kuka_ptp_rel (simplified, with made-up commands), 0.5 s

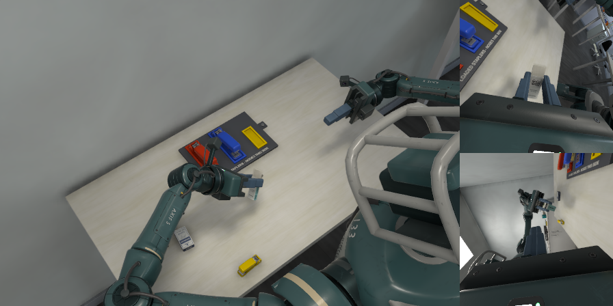R joints 67 73 -84 99 -2 63 -23, 422 -197 167, 1 100 -1, 11 -1 -99, 0. L joints 83 49 -92 104 -47 52 -34, 418 50 112, -17 -80 -57, -89 -13 44, 24. Torso joints 257. Base. Camera -68 467 1124, 47 -34 -81, -59 -81 -1

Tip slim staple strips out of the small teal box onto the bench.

R: PTP_REL {A1 0.17, A2 0.85, A3 -0.21, A4 -0.11, A5 0.04, A6 1.31, A7 3.49}
L: PTP_REL {A1 9.92, A2 0.57, A3 -12.44, A4 10.72, A5 -27.27, A6 2.32, A7 4.39}
L: GRIP(23.0)
SET_torso({t1 -1.9})
